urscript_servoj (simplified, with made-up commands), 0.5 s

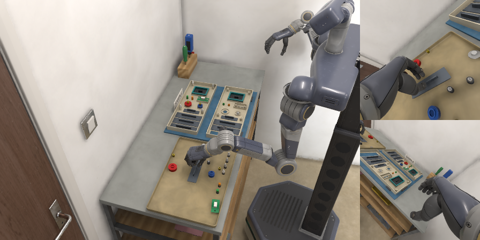R joints 89 47 -36 105 89 -107 -31, 353 -386 231, 11 22 -97, 84 50 21, 66, tips 14 6 125, 21 87 126, 4 87 125, -12 88 122, -28 89 109. L joints 67 8 -32 111 18 -77 -19, 430 391 49, 10 3 -100, -97 -23 -10, 14, tips 14 -32 125, 23 -61 126, 6 -61 125, -10 -41 66, -21 -39 60. Torso joints 589. Base. Camera -84 1281 1228, 41 -63 -66, -86 -51 -5
right: servoj([1.5515, 0.8204, -0.6325, 1.8317, 1.5484, -1.8760, -0.5346])
right: rq_move(80)
right: set_thumb([0.014, 0.006, 0.125])
right: set_index([0.021, 0.087, 0.126])
right: set_middle([0.004, 0.087, 0.125])
right: set_ring([-0.012, 0.088, 0.122])
right: set_little([-0.028, 0.089, 0.109])
left: servoj([1.1749, 0.1334, -0.5600, 1.9344, 0.3218, -1.3380, -0.3236])
left: rq_move(218)
left: set_thumb([0.014, -0.032, 0.125])
left: set_index([0.023, -0.061, 0.126])
left: set_middle([0.006, -0.061, 0.125])
left: set_ring([-0.010, -0.041, 0.066])
left: set_little([-0.021, -0.039, 0.060])
set_torso([0.589])
set_base([0.000, 0.000, 0.0000])

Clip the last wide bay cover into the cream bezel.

right: rq_move(79)
right: set_thumb([0.015, 0.006, 0.125])
right: set_ring([-0.012, 0.089, 0.122])
right: set_little([-0.027, 0.090, 0.109])
left: servoj([1.1777, 0.1008, -0.5547, 1.9030, 0.3173, -1.2866, -0.3562])
left: set_thumb([0.015, -0.032, 0.125])
left: set_index([0.023, -0.062, 0.126])
left: set_little([-0.022, -0.039, 0.059])
set_base([0.000, 0.000, -0.0001])
